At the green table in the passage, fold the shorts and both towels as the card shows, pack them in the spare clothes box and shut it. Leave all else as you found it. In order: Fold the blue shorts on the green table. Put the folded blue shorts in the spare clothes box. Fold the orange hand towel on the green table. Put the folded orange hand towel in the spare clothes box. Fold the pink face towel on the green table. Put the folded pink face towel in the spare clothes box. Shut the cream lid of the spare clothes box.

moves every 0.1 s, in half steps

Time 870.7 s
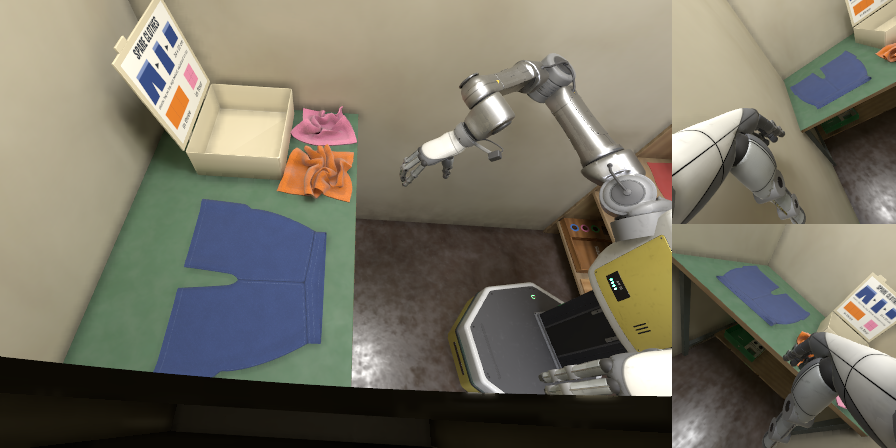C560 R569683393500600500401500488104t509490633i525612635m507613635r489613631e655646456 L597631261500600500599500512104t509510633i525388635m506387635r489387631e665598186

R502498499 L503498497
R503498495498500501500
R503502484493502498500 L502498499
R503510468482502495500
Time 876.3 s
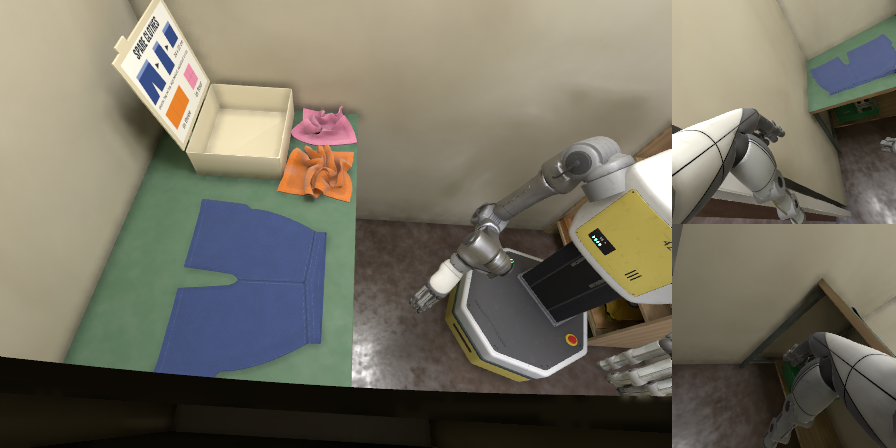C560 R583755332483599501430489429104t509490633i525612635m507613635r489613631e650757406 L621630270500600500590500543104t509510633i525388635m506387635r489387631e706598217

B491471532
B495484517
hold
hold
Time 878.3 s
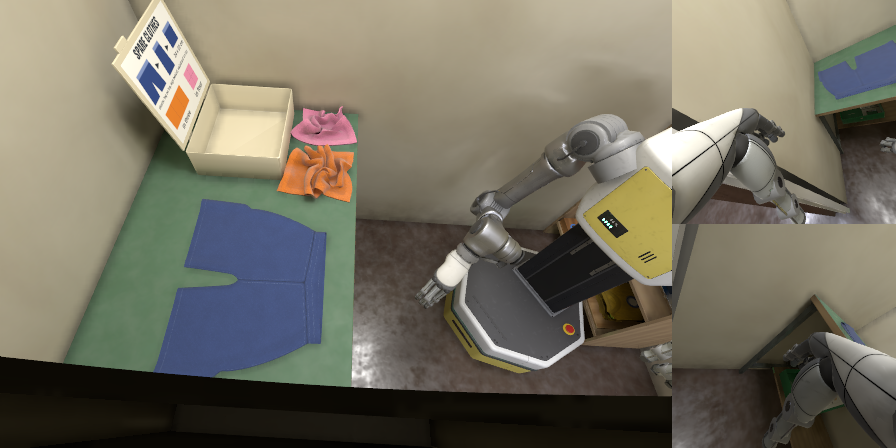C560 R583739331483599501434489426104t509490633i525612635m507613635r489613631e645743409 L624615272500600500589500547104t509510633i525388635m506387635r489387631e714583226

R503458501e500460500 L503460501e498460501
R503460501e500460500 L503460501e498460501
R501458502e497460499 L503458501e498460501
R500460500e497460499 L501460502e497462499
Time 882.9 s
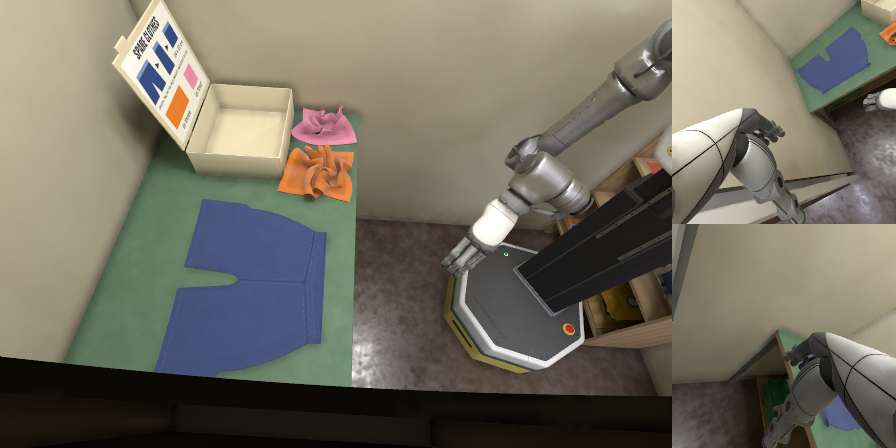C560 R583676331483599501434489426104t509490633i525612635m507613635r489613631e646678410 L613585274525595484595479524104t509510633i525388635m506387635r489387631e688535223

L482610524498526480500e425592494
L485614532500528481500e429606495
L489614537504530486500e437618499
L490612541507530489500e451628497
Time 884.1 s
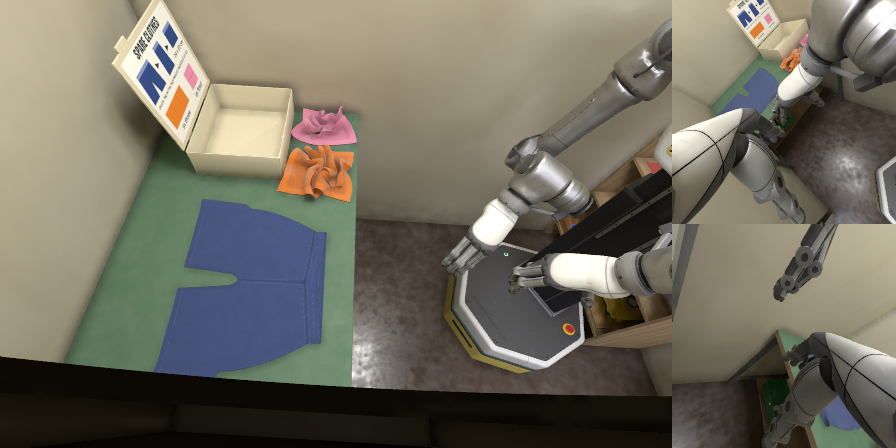C560 R583676332483599501434489426104t509490633i525612635m507613635r489613631e646678410 L608651303517598496590483460104t509510633i525388635m506387635r489387631e672622228

L512556538523506520500e568642550
L515552529521502521500e577632558
L516548518519496521500e585622564
L518544509515490521500e589610571
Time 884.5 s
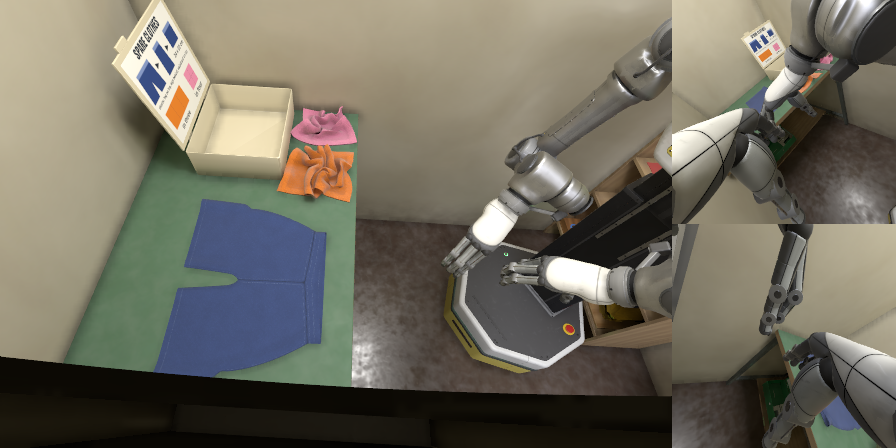C560 R583676332483599501434489426104t509490633i525612635m507613635r489613631e646678410 L610663309501599512591504460104t509510633i525388635m506387635r489387631e689651240

L519542500512488517500e591596576
L522540491509486516500e594584580
L526540483507482515500e595572582
L531540478502480512500e593560582
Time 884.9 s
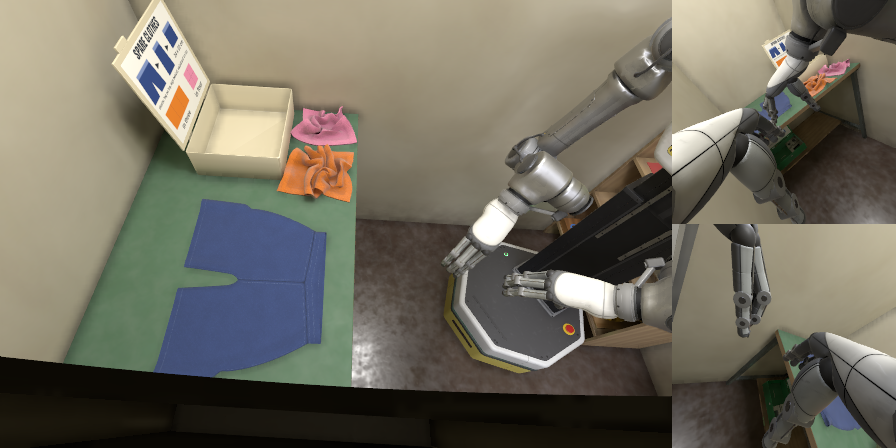C560 R583676332483599501434489426104t509490633i525612635m507613635r489613631e646678410 L615672307488598518594517471104t509510633i525388635m506387635r489387631e710670257

L535540472499478509500e588548581
L538536467498478507500e583536579
L541536464495480504500e578528576
L544536465494480502500e571520574
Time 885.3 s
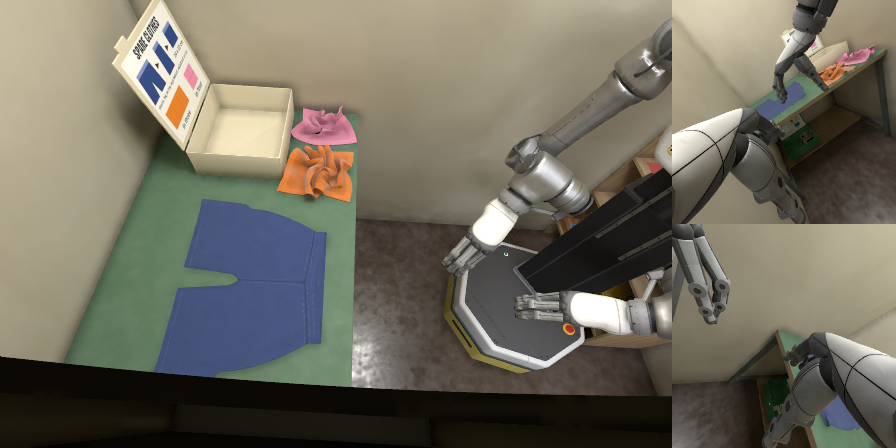C560 R583676332483599501434489426104t509490633i525612635m507613635r489613631e646678410 L623680299481597514597521486104t509510633i525388635m506387635r489387631e729679275

L544534467494480500500e564512570
L545530469491482499500e557506562
L542528472491484499500e549502556
L538524475493486498500e541500550
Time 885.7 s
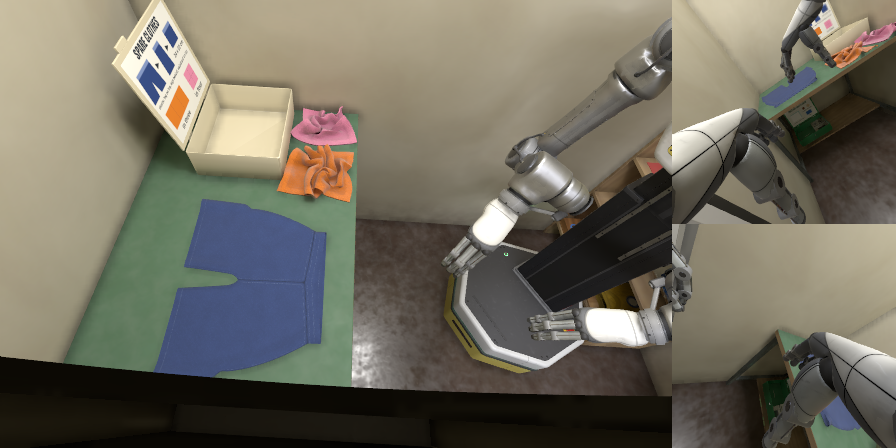C560 R583676332483599501434489426104t509490633i525612635m507613635r489613631e646678410 L632687292480598506598520498104t509510633i525388635m506387635r489387631e743681290

L535520479494488495500e531498540
L530516482494490495500e525498532
L525512486495494497500e518498526
L518508492495496497500
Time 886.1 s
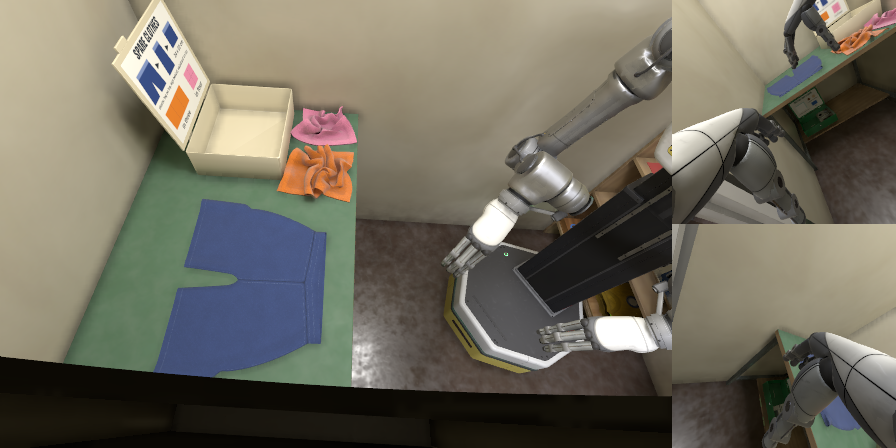C560 R583676332483599501434489426104t509490633i525612635m507613635r489613631e646678410 L638690288482598502598517504104t509510633i525388635m506387635r489387631e749680297

L510502497
L504500499
hold
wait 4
L503498503
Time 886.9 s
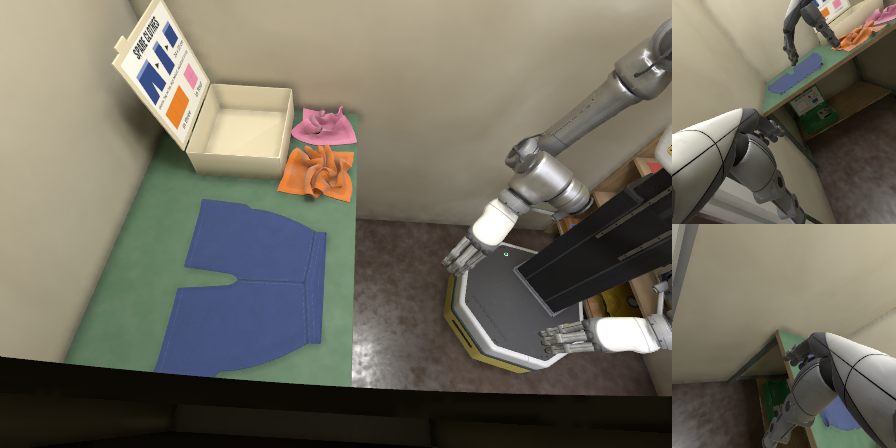C560 R583676332483599501434489426104t509490633i525612635m507613635r489613631e646678410 L639691287483599501598517504104t509510633i525388635m506387635r489387631e750680298

hold
L503498501
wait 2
B501500500
B504498500
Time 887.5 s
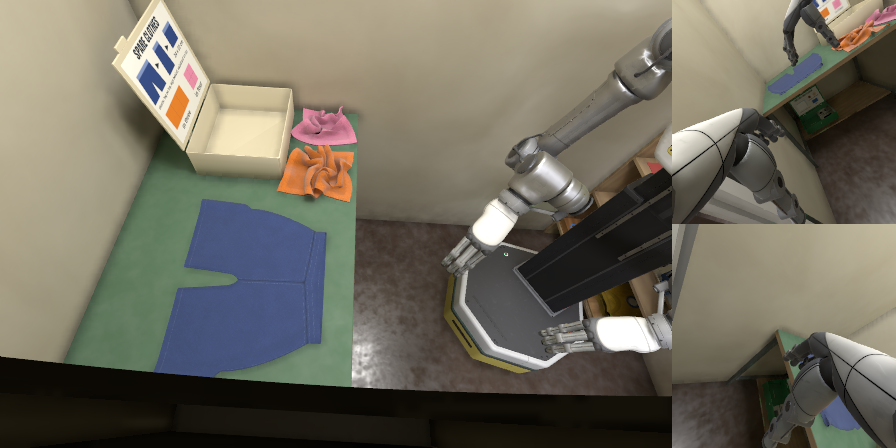C560 R583676332483599501434489426104t509490633i525612635m507613635r489613631e646678410 L639691288483599501598517504104t509510633i525388635m506387635r489387631e750680298

B511494500
B518490500
B524487500
B530484499
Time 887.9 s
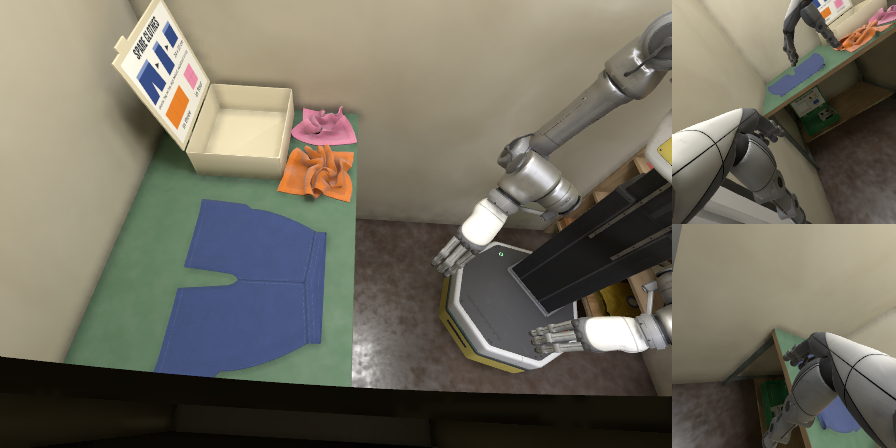C560 R575676332483599501434489426104t509490633i525612635m507613635r489613631e638678410 L631691288483599501598517504104t509510633i525388635m506387635r489387631e742680298

B537480499
B542477500
B546475500
B550473499
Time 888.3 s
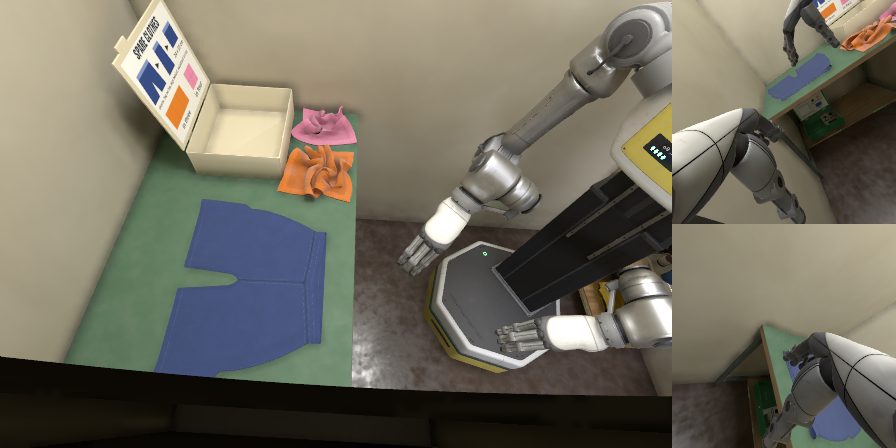C560 R555676332483599501434489426104t509490633i525612635m507613635r489613631e617678410 L610691288483599501598517504104t509510633i525388635m506387635r489387631e722680298

B555470499
B558469500
B560468500
B561467499
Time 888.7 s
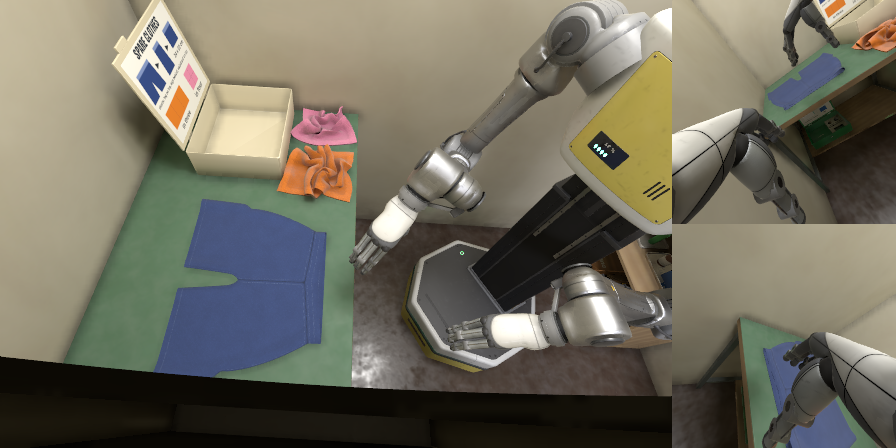C560 R530676333483599501433489426104t509490633i525612635m507613635r489613631e589678411 L586691288483599501598517504104t509510633i525388635m506387635r489387631e693680299

B562466499
B563466499
B562466499
B561467500
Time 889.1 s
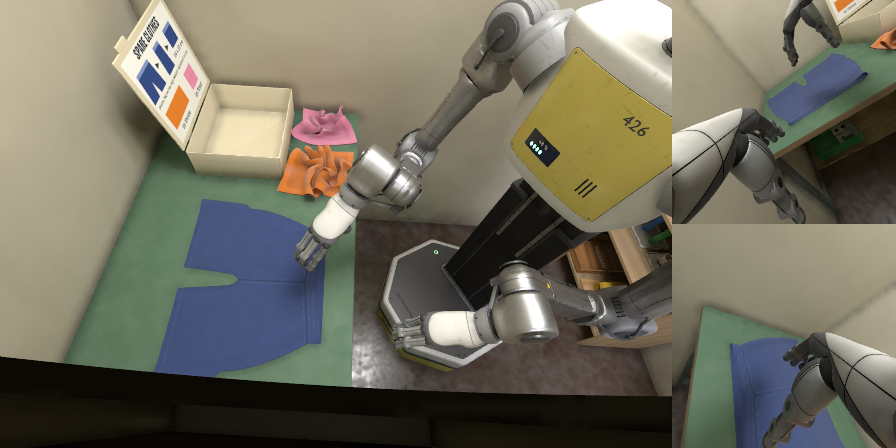C560 R495676334483599501433489426104t509490633i525612635m507613635r489613631e558678412 L550691290483599501599517504104t509510633i525388635m506387635r489387631e662680299

B558469500
B555470499
B552472499
B548474500
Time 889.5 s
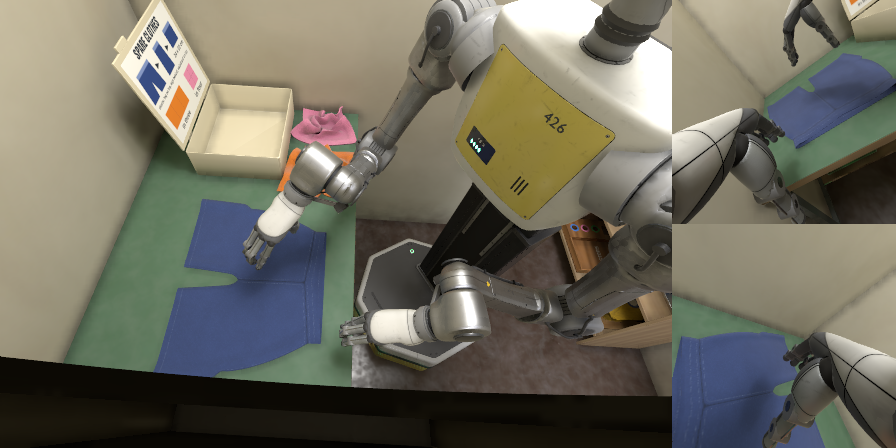C560 R467676335483599501433489426104t509490633i525612635m507613635r489613631e530678412 L522691290483599501599517504104t509510633i525388635m506387635r489387631e634680300

B543477500
B537480499
B532483499
B526485500
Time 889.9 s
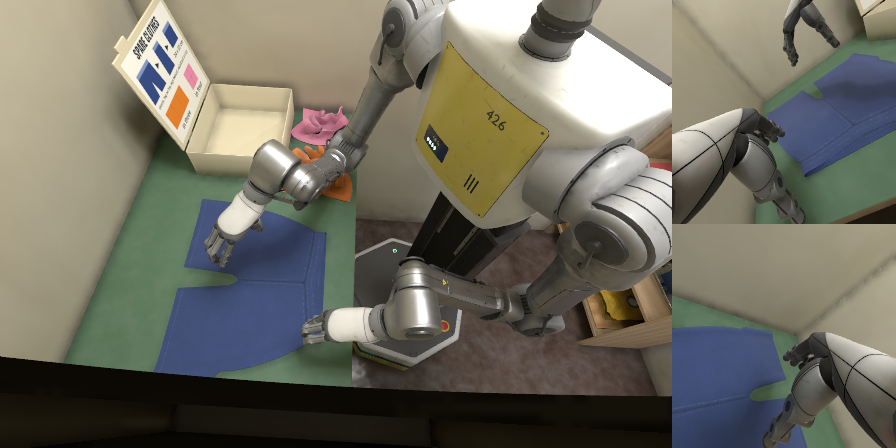C560 R447676335483599501433489427104t509490633i525612635m507613635r489613631e511678413 L503691291483599501599517503104t509510633i525388635m506387635r489387631e615680300

B520489500
B513493500
B506497500
hold
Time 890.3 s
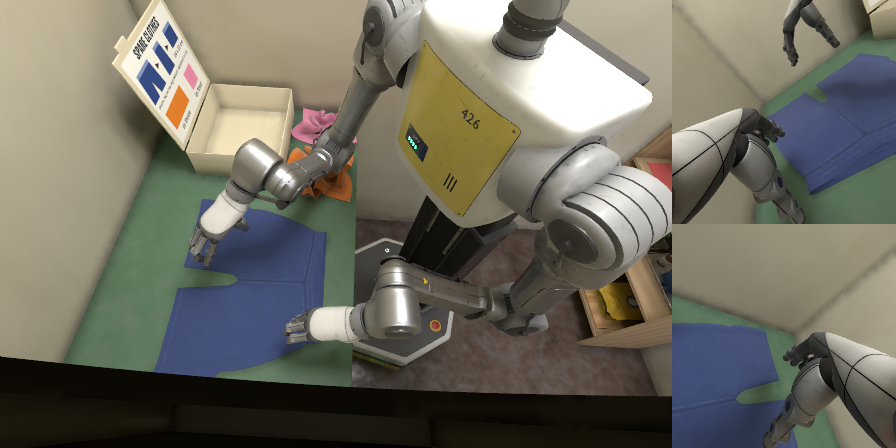C560 R440676335483599501433489427104t509490633i525612635m507613635r489613631e504678413 L496691291483599501599517503104t509510633i525388635m506387635r489387631e608680301

hold
hold
hold
R490500487t500501500i500499500m500499500r500499500 L496502501t500499500i500501500m500501500r500501500e498500488
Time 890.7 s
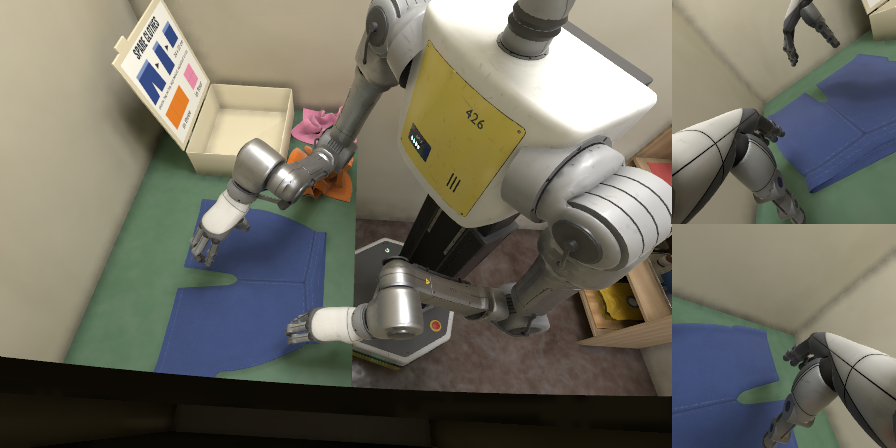C560 R441676335483599501433489427104t509490633i525612635m507613635r489613631e504678413 L496691291483599501599517503104t509510633i525388635m506387635r489387631e608680300

R485500471499500498500t501504501i500496501m500496500r500496500 L499504503499500498500t501496501i500504501m500504500r500504500e499500475
R482500464499498498500t501507501i500493501m500492500r500492500e461488483 L500506500499502498500t501493501i500507501m500508500r500508500e497498471
R482500462t501509500i500491500m500490500r500490500e450482495 L498506501499502498500t501491500i500509500m500510500r500510500e495498472
R480502462499498498500t502510500i500490500m500489500r500489500e457484488 L497506503501502497500t502490500i500511500m500511500r500511500
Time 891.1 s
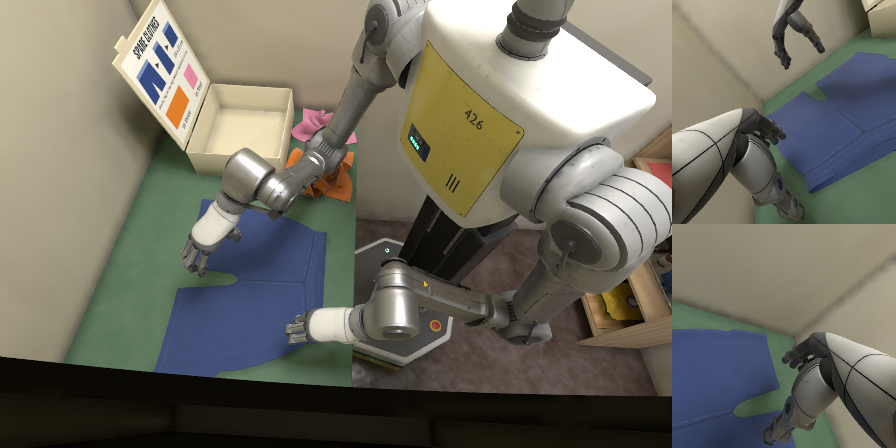C560 R437676328484599501433490426092t510497634i525605636m506605635r489605631e497676410 L495692291485599501599515503092t510503634i525395636m506395635r489394631e607680295

R478504463t502510500i500491499m500489500r500490500 L497508503t502490500i500510499m500511500r500511500
R477506461499500498500t502510500i500490500m500489500r500489500 L497508503499502498500t502490500i500510500m500511500r500511500
R479506458499500498500t502510500i500490500m500489500r500489500 L496506501499502496500t502490500i500510500m500511500r500511500
R478506457499498498500t502511500i500489500m500489500r500489500e464482480 L496508501t502489500i500510500m500511500r500511500
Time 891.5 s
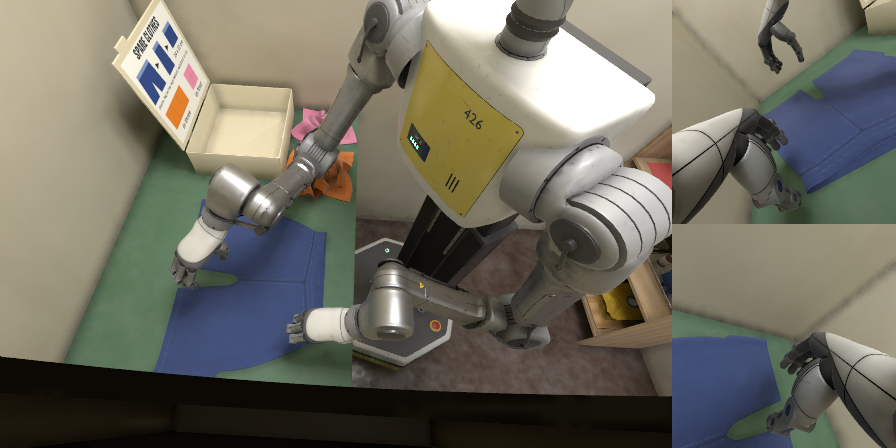C560 R432678319486599501434492426066t512509634i525592636m506592635r489592631e491673403 L495694291487599501599513501066t512491634i525408636m506409635r489408631e606680294

R476510455499498498500t502510500i500489500m500490500r500494500e453476490 L496508501499500498500t502490500i500510500m500510500r500506500
R474512458499498498500t501503500i500495500m500495500r500495500e461478483 L497508503499502496500t501497500i500505500m500505500r500505500
R475514460497498499500t500502500i500496500m500497500r500496500 L497508503t500498500i500504500m500503500r500504500
R478514457497498497500t500498500i500499500m500499500 L497508503499502496500t500501500i500501500
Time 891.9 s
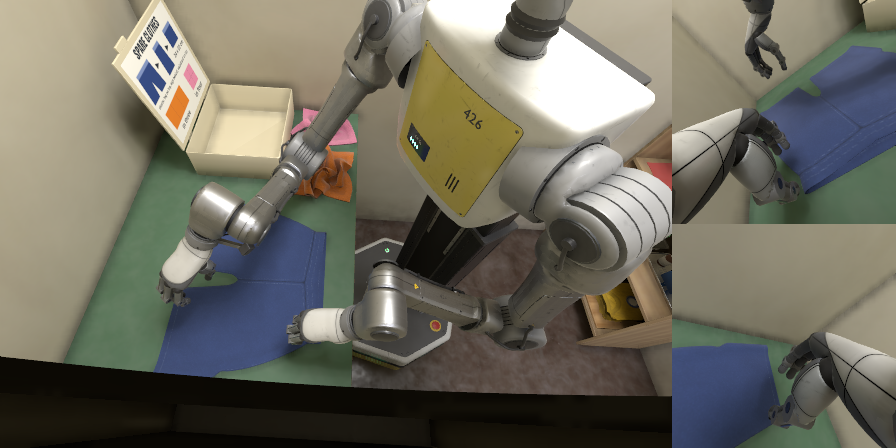C560 R426681309488599501435493425050t513517634i525583636m506583635r489584631e483669399 L493696292489599500599511500050t513483634i525417635m506417635r489416631e604680293

R478514457t500506499i500495499m500498499e469480474 L497508503501502496500t500493499i500505499m500502499
R476516457499500498500t500501500i500499500m500499500e459472483 L494508502t500499500i500501500m500501500
R475518460499498498500t500501500i500499500e468474479 L494508502499502498500t500499500i500501500
R477518459499498498500t500508499i500496500m500497500e478480471 L497510503499502496500t500500501i500498501
